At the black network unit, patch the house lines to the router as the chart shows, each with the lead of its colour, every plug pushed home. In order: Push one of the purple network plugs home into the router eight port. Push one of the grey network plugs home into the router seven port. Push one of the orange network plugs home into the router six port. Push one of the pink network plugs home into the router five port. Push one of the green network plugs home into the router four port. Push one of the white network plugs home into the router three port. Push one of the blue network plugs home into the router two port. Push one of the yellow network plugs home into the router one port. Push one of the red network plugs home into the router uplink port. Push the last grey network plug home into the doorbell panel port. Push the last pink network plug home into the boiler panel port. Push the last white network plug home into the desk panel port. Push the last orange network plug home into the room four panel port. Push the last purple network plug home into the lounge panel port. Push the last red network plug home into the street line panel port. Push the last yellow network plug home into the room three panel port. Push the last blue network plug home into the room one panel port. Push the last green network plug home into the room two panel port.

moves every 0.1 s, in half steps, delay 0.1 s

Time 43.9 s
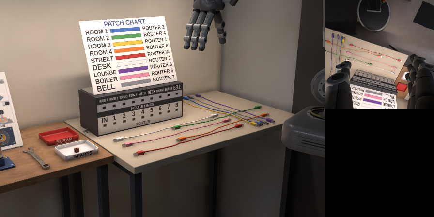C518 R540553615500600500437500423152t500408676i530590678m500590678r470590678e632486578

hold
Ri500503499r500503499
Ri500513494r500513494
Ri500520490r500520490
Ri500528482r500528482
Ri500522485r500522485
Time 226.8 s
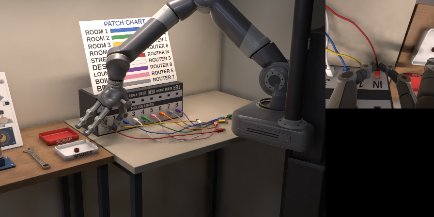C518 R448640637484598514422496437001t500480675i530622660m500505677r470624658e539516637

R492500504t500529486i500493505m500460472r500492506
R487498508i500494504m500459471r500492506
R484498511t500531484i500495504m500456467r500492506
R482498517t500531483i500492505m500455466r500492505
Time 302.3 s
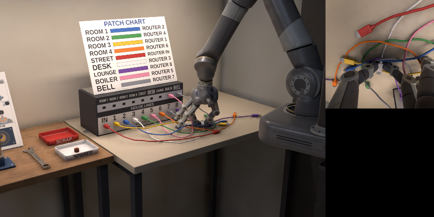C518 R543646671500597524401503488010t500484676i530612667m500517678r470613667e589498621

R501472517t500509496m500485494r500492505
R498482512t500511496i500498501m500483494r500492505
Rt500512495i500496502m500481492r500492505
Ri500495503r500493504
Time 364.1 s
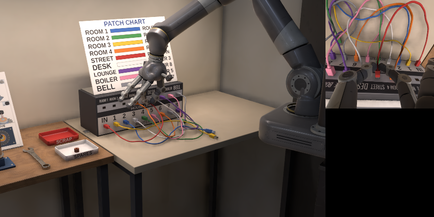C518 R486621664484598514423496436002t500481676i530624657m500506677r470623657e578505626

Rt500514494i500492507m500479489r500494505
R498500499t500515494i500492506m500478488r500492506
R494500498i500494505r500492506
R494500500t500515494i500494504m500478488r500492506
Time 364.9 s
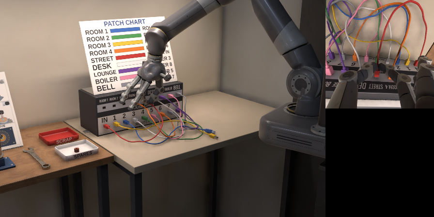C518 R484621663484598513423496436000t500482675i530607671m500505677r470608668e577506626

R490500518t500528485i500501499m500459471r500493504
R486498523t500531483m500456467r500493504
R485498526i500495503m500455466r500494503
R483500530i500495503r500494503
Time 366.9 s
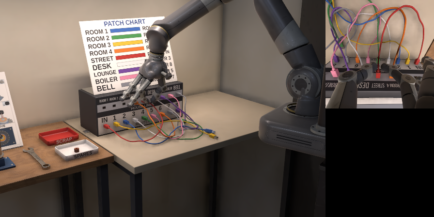C518 R487619662485598515419496442008t500481675i530614665m500513677r470615665e579504623

R559472450497564497500m500502500r500508493
R566476448496566499500i500503497r500503497
R570482448496566499500m500498500r500503497
R572488450497566497500r500505496
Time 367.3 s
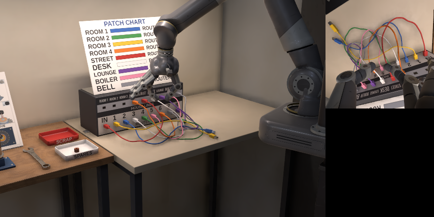C518 R501612649494598518401496491022t500477676i530624657m500522678r470620661e586496611

R571492452497566497500i500501500r500503497
R569496454494566498500
R567500457494566498500r500505496
R567504464496566499500r500505496
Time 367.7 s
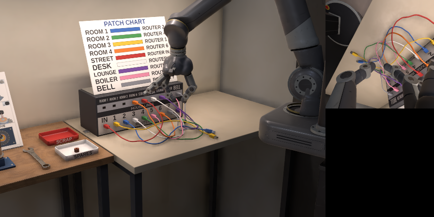C518 R517611638503599516409497541021t500476676i530626656m500521678r470618663e594492603

R564508467496566499500r500508493
R563512471496566501500r500504496
R561516476496566501500
R557518481497566501500
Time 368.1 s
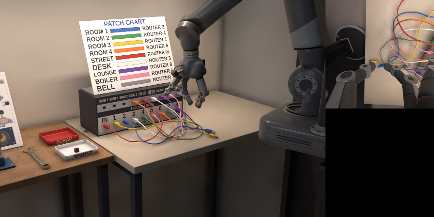C518 R531613631509599510441498580021t500476676i530625657m500521678r470624657e601489598

R551522486497566501500
R547526493497566501500
R542530501497566501500
R538532507499566502500
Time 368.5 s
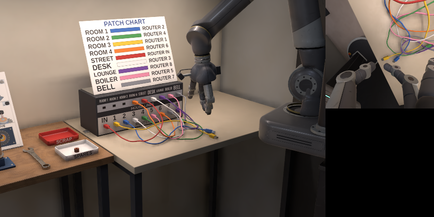C518 R542618628511599503488499599021t500476676i530625657m500521678r470624657e606488597

R532536513499566502500
R525540521499566504500
R518546529501566504500
R509548535501562503500
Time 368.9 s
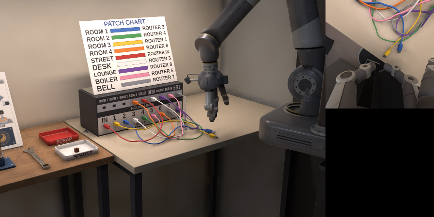C518 R549627632508600497539500592021t500476676i530625657m500521678r470624657e605488599

R503544535501548503500
R497540533501534503500
R496532524502518501500
R496524513502504501500
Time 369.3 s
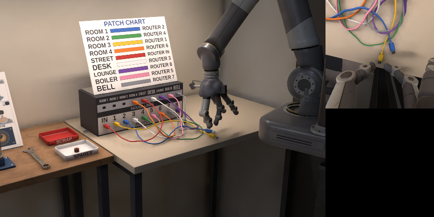C518 R549637639506600494567500574021t500476676i530625657m500521678r470624657e597491605

R498514506
R499506502
hold
hold
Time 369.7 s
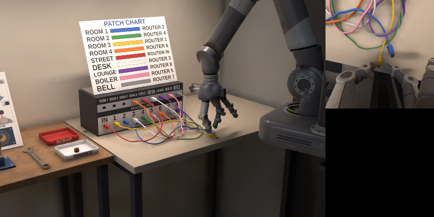C518 R549639640506600495568500574021t500476676i530625657m500521678r470624657e594493608

R498512506500498500500
R496526511
R495532509
R499532504
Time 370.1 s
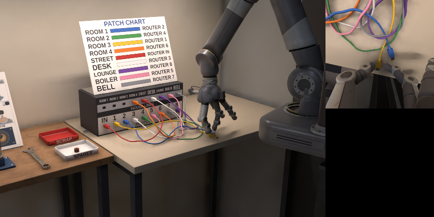C518 R548643642506600495567500574021t500476676i530625657m500521678r470624657e591494610

R500524500
R500516500
R500508500
Rt500503500m500496500
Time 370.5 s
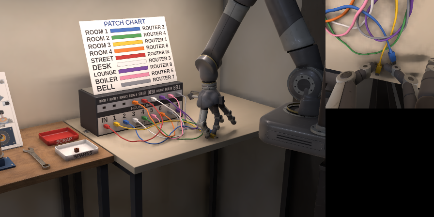C518 R548647642506600495567500574021t500477675i530625657m500521678r470624657e587496613

Rt500504500
Rm500495500
Rt500504500m500495500
Rt500504500m500495500
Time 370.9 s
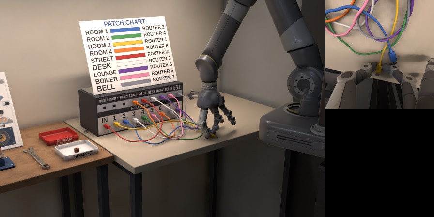C518 R548647642505600495567501574015t500478676i530625657m500517678r470624657e588496613

Rt500504500m500495500
Rt500502499m500497498r500500501
Rt500507498i500497503m500490496r500495505
Rt500511496i500493506m500485493r500493506
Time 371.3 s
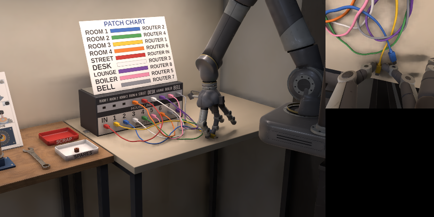C518 R548647642505600495567501574013t500479676i530625657m500515678r470625656e588496613

Ri500491508m500484493r500491507
Rt500512496i500492507r500491507
R502492501i500492506r500492506
R502480501i500492506r500492505
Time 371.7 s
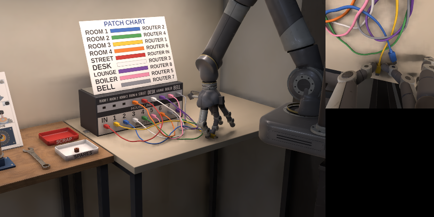C518 R548647642505600495567501574010t500480676i530616665m500513677r470615665e588496613

R502468501t500511496i500494504r500492505
R500466500i500494504r500492505
R500478500i500497502r500492505
Ri500497502r500492504
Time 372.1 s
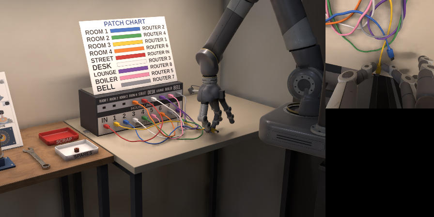C518 R548641642505600495567500574010t500480675i530608670m500514677r470605671e592494610

hold
hold
R494498494500492500500r500496502
R486494485500482500500t500518493i500501499m500475488r500499501
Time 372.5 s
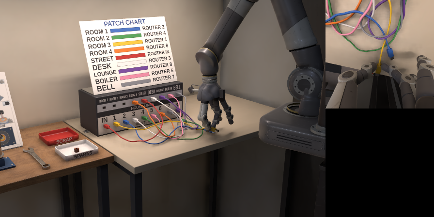C518 R548641642506600495566500575010t500480675i530606672m500514677r470598675e592493609

R478490478500474500500t500525488m500465480
R475488473498468499500i500500499m500464480r500499500
R475486473498466499500t500525488i500497502m500464479
R475484475500464500500i500495503m500463479
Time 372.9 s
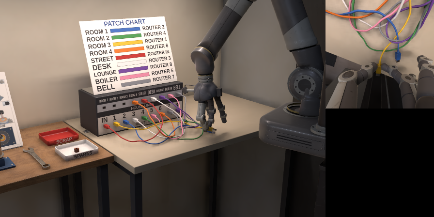C518 R543639637507600496549500587008t500482675i530606671m500514677r470596676e592493608

R477484480500464500500i500494503r500499500
R479484482499464502500i500497501
R484486486497464501500i500498501
R487486487498464499500i500497501
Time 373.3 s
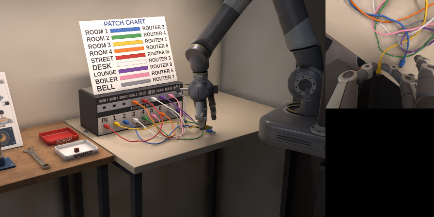C518 R538635632507600498523500597008t500482675i530600674m500514677r470595676e593492605

R488486492500464500500
R487486494500464500500
R489488494500466500500i500497501
R491488495500464500500
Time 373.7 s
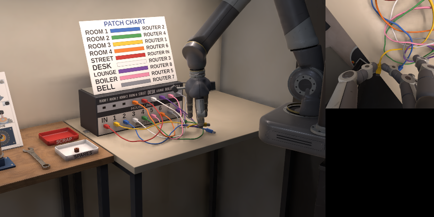C518 R536632630508600500495501600008t500482675i530597675m500514677r470595676e594492604

R491486495498464499500
R491486495498464499500
R492486497500464500500
R492486497500464500500
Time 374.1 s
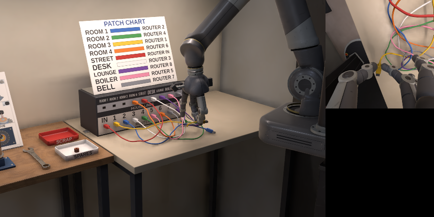C518 R534629630508600501467501594008t500482675i530595676m500514677r470595676e595492604

R491484497500464500500
R490484499500464500500
R490486499500464500500
R491488497500466500500
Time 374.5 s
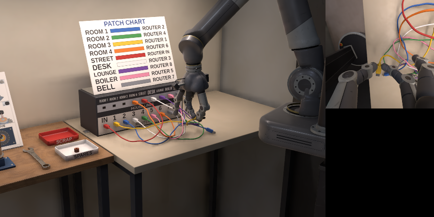C518 R531626629507600504442501582008t500482675i530595676m500514677r470595676e596491603

R491488497500466500500
R490486499500464500500
R488486498500464500500
R486486497500464500500
